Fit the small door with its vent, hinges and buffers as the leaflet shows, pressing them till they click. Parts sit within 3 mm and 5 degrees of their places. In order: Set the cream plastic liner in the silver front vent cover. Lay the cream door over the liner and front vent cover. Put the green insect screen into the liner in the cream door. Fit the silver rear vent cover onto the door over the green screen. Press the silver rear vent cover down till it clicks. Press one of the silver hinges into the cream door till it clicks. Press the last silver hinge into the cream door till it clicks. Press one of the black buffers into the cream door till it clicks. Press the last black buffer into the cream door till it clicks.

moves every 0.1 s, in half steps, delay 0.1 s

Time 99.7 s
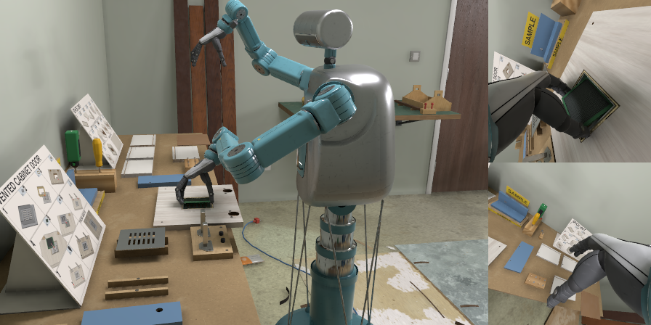C517 R466536704500600500401500510096t515488623i521606624m504606625e523537744 L462639607506593464599498513083t515503624i521405626m504404625e500591556

Lt500494501i500504501m500502500
L500498502t500498500i500501500m500501500
Lt500501500i500499500m500499500
L498496500m500498500
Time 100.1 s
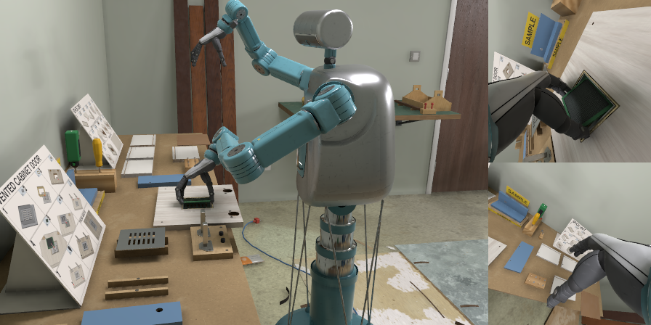C517 R466536704500600500401500510096t515488623i521606624m504606625e523537744 L462639607506593464599498513084t515504624i521405625m504404625e500591556

L500492500t500502500i500498500m500498500
L500484498t500502500i500497500m500497500
L497472492t500506500i500493500m500493500
L493464485502500500500t500510497i500489497m500488498
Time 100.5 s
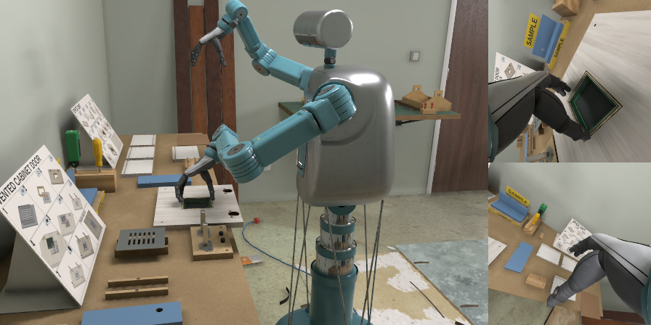C517 R466536704500600500401500510096t515488623i521606624m504606625e523537744 L461637607506593464599498513090t515506624i521401625m504401625e500591556

L483462467504500502500t500514494i500486494m500485495e497474464
L473464450506498501500t500514492i500484490m500483491e501472448
L462470431510498503500t500514492i500485490m500485490e512474433
L453480422512500503500t499510494i500490493e521476424
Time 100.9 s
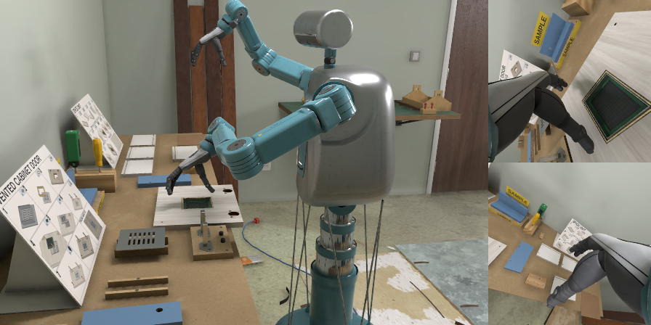C517 R466536704500600500401500510096t515488623i521606624m504606625e523537744 L457629599505595468599499513096t515523617i521384618m504382619e499586549

L442488417512500503500t500506496
L439492419512500503500t499502498
L435496422512498503500t501501498
L435498424512498505500
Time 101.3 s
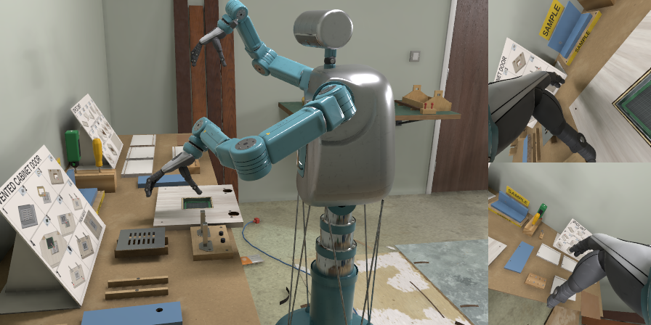C517 R466536704500600500401500510096t515488623i521606624m504606625e523537744 L445627583503597477599500513096t514530613i521377613m504376614e504582535

L439500419512500505500
L444502415512500505500
L454506410512500505500e526482459
L466508407512498505500
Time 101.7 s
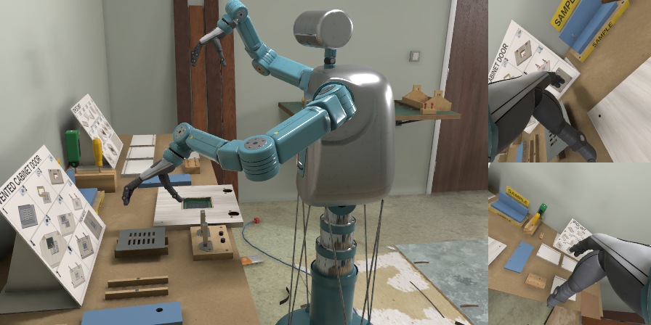C517 R466536704500600500401500510096t515488623i521606624m504606625e523537744 L433627566501599485599501514096t515531611i521377613m504376613e509579526

L481510401512498505500
L495514400512500505500
L506514409512500503500
L511514423510500503500
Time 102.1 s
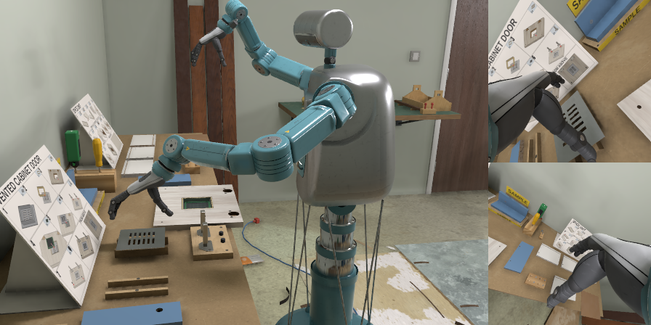C517 R466536704500600500401500510096t515488623i521606624m504606625e523537744 L429629545498600494599503515096t515531611i521377613m504376613e517576517

L513512445506500503500
L509508465504500502500
L505502486
hold
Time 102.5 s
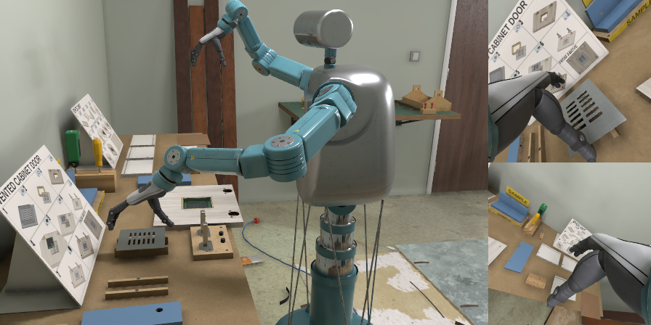C517 R466536704500600500401500510096t515488623i521606624m504606625e523537744 L432631535496600499599504515096t515531611i521377613m504376613e524574511

L500500500
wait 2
L500508500500498500500
L500516500
L500528502
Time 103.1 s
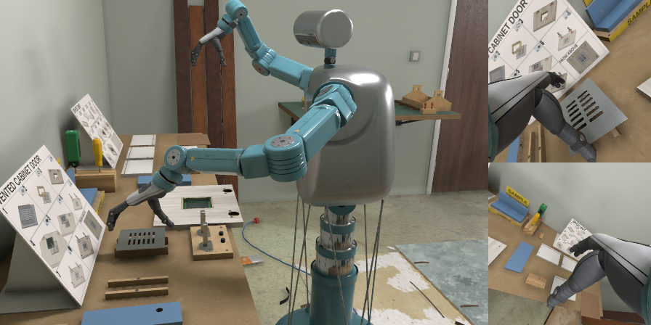C517 R466536704500600500401500510096t515488623i521606624m504606625e523537744 L432632535496600499599504515096t515531611i521377613m504376613e524574511

L498536502
L498540502
L500536500
L500524500
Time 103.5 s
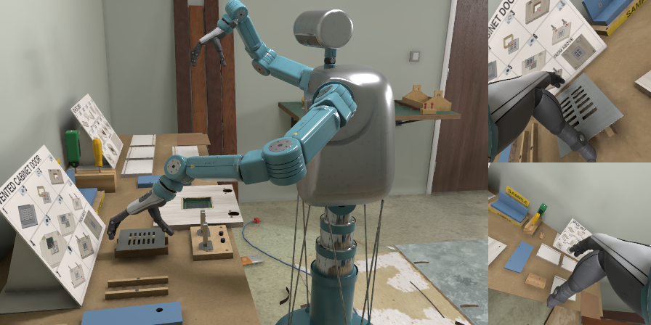C517 R466536704500600500401500510096t515488623i521606624m504606625e523537744 L432639535497600499599503516096t515531611i521377613m504376613e524577513

L500516500
L500508500
hold
Lt500500501
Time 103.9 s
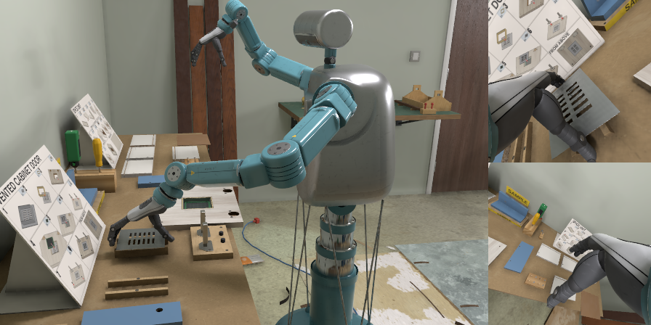C517 R466536704500600500401500510096t515488623i521606624m504606625e523537744 L432642535497600499599504516096t515531611i521377613m504376613e524579513

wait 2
Lt500495502i500506504m500506504
Lt500491505i500511508m500511508
Lt500489507i500512508m500512508
Lt500494505i500502501m500506504
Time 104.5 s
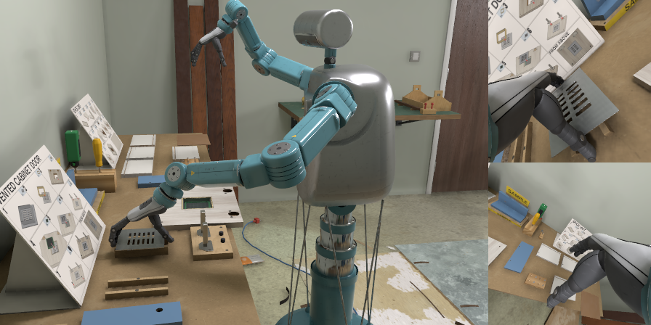C517 R466536704500600500401500510096t515488623i521606624m504606625e523537744 L432642535497600499599504516096t515528614i521381616m504381617e524579513

Lt500500499i499503500m500497497
Lt500500499i499504501
Lt500495501i500509504m500502500
Lt500492503
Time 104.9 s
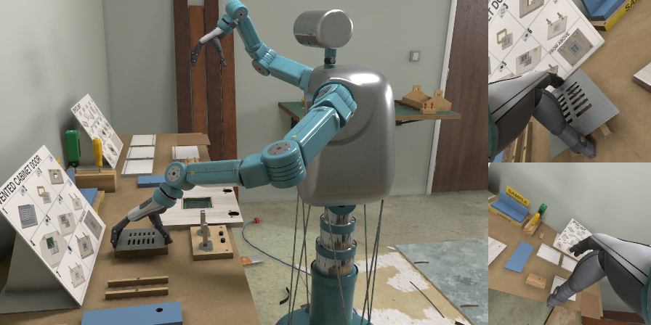C517 R466536704500600500401500510096t515488623i521606624m504606625e523537744 L432642535496600499599504516096t515527615i521383617m504383618e524579513

Lt500492503m500505502
L500500500t500493503i499509504m500503501
Lt500493503i499510504m500503501
Lt500492504i499511505m500503502
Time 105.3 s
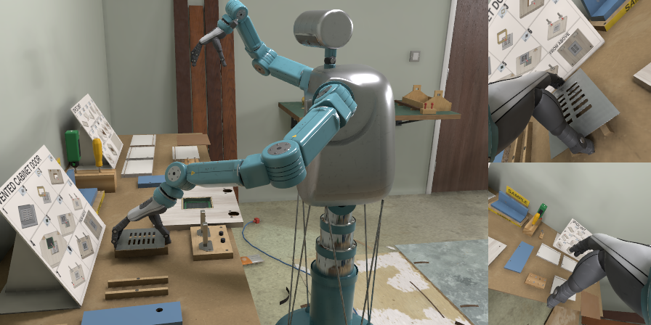C517 R466536704500600500401500510096t515488623i521606624m504606625e523537744 L432642535496600499599504516096t515522616i521384618m504387620e524579513

L500498500i500512505m500504501
hold
hold
L500498500
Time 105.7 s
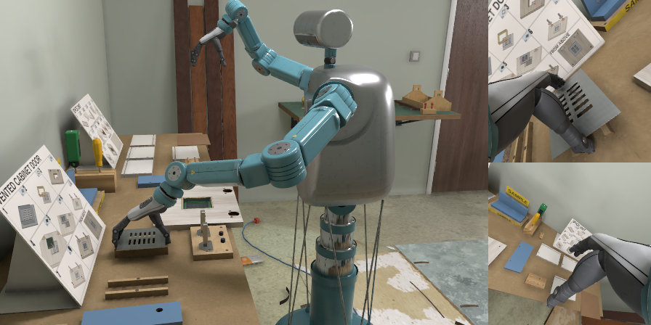C517 R466536704500600500401500510096t515488623i521606624m504606625e523537744 L432642535496600499599504516096t515522617i522385619m504389621e524578513

L500496500
L500494500
L500488500
L500480500
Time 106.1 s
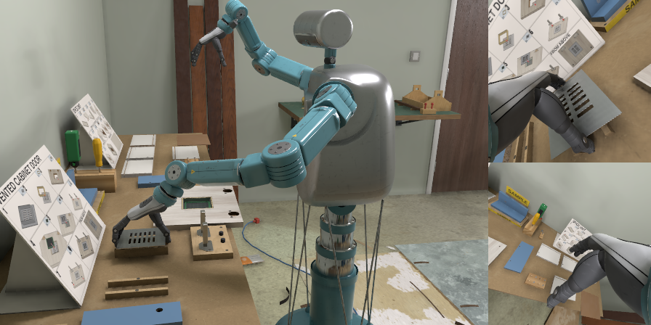C517 R466536704500600500401500510096t515488623i521606624m504606625e523537744 L432641535496600499599504516096t516522618i522385619m504389621e524578513

L498472502
L497466508e496482496
L494464525
L490466543i499510503m501504501
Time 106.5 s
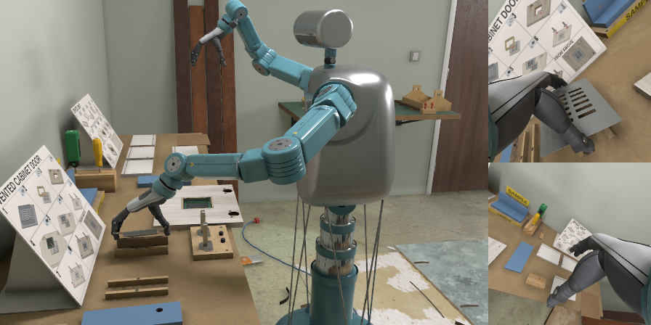C517 R466536704500600500401500510096t515488623i521606624m504606625e523537744 L431635536496600499599504516096t515521618i522386619m504389621e524576512

L490474567
L492482587
L499486599
L511490601500502500500
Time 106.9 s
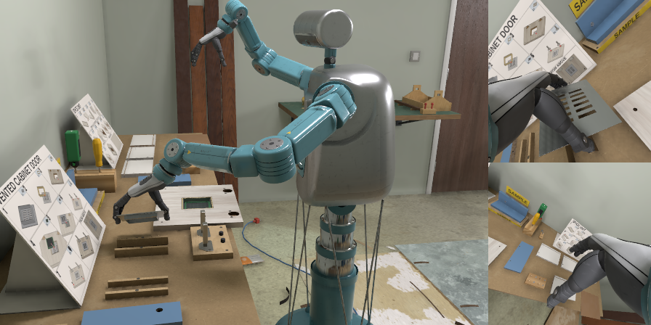C517 R466536704500600500401500510096t515488623i521606624m504606625e523537744 L429630551496600499599504516096t516521618i522386619m504389621e519577516

L527494600
L543498595e482512524
L554502588t499494502m500505502e488512519
L562504583500502500500e490516519
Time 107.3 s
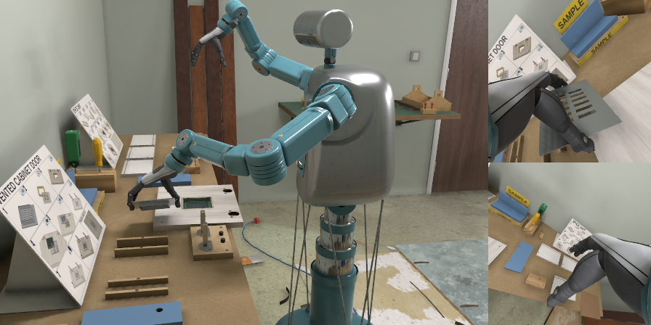C517 R466536704500600500401500510096t515488623i521606624m504606625e523537744 L436629572496600499599504515096t516521618i522386619m504389621e514580523

L568506582
L570508582
L568512584
L562516587500502498500
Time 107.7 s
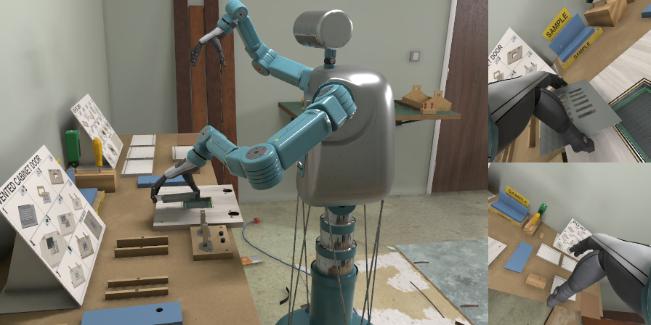C517 R466536704500600500401500510096t515488623i521606624m504606625e523537744 L448631587496600499599504514096t516521618i522386619m504389622e512585527

L554518584
L543518576e481526554
L531516559e486518545
L520510540e491512531
